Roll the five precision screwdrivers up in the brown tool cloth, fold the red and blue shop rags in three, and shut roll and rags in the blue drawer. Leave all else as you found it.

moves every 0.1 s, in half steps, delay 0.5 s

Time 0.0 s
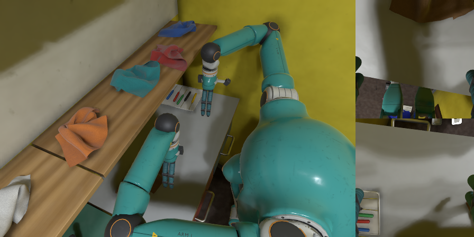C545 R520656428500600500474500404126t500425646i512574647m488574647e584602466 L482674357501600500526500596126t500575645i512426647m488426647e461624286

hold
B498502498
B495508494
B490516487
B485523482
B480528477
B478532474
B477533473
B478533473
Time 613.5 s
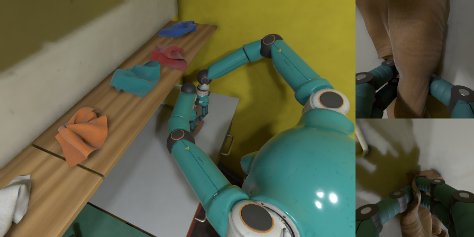C545 R509701450485598489583507444000t500492646i512509647m488509648e583607450 L494700424491599491416498555000t500508646i512489646m488493648e490637356

hold
R500500498500500498500 L498502500
R500502498503500496500 L498506498503500496500
R498502498505500495500 L497510495505500495500
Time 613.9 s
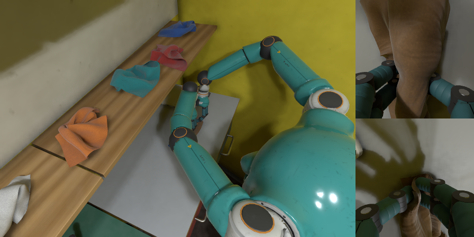C545 R509703449484598487583506444000t500492646i512509647m488509648e584609450 L494700424489599489416497555000t500508646i512489646m488493648e492636357

R498502500505500495500 L497512495507500493500
R498502500505500495500 L497512495507500493500
R498502498507500495500 L497514495507500493500
R498502498507500495500 L496512497507500493500
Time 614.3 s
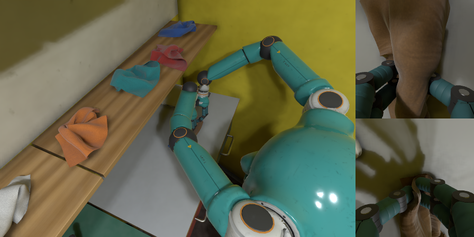C545 R510703449485598487583505444000t500492646i512509647m488509648e583609450 L494700424490599489416497555000t500508646i512489646m488493648e492636357

R498504498505500495500 L496512497507500491500
R500504500505500495500 L496510497507500493500
L498508498
R500502498502500498500 L500504500502500498500
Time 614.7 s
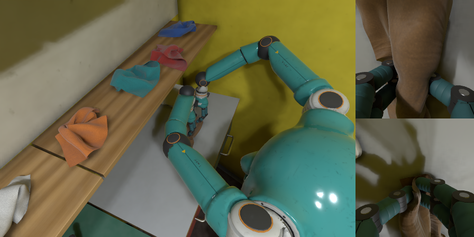C545 R509704449489599491583504444000t500492646i512509647m488509648e581608449 L493703424495600494416498554000t500508646i512489646m488493648e487638354

L500500500
hold
hold
hold
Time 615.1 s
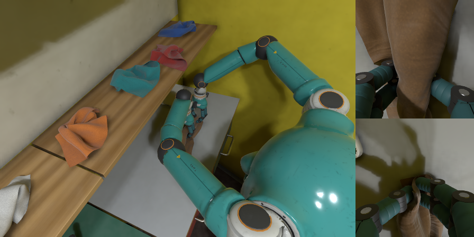C545 R509704449492600495583503444000t500492646i512509647m488509648e578607448 L493705423499600500416500554000t500508646i512489646m488493648e483641350

Lt500494497i500503499m500505497
Lt500512500i500488501m500488500
Lt500527501i500472501m500469500
Lt500532501i500475501m500464500
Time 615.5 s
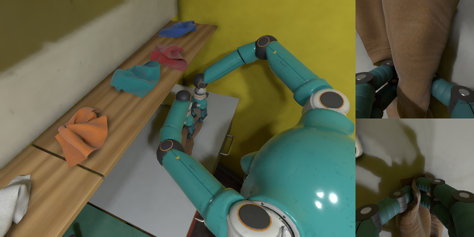C545 R509704449493600495583503444000t500492646i512509647m488509648e578607448 L493705423500600500416500554000t500508646i512489646m488493648e482642349

Lt500527499i500477499
Li500487499m500483498
Lm500494499
hold
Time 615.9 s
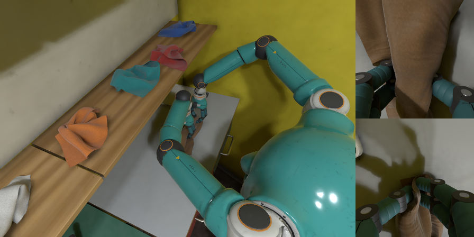C545 R509704449493600495583503444000t500492646i512509647m488509648e578607448 L493705423500600500416500554011t500513646i512483647m488488647e482642349

hold
hold
hold
hold
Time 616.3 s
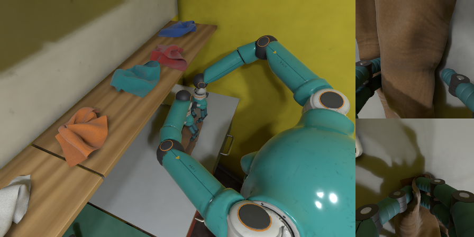C545 R509704449493600495583503444000t500492646i512509647m488509648e578607448 L493705423500600500416500554071t500544646i512457647m488455647e482641349

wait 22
L500490500502500500500
L498478498504500501500
L497468495506500501500
L495466491506502501500
L489472480508502503500
L483482469508502503500
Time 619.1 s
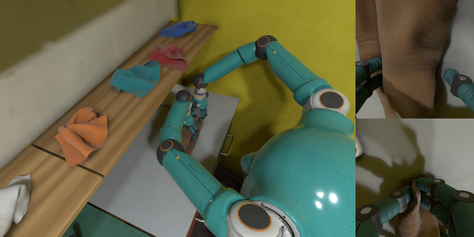C545 R509704449493600495583503444000t500492646i512509647m488509648e578607448 L493705423500600500416500554074t500546645i512456647m488455647e482641349

L480488462508500501500
L480488462508500501500
L479488464508502503500
L479488464508502503500
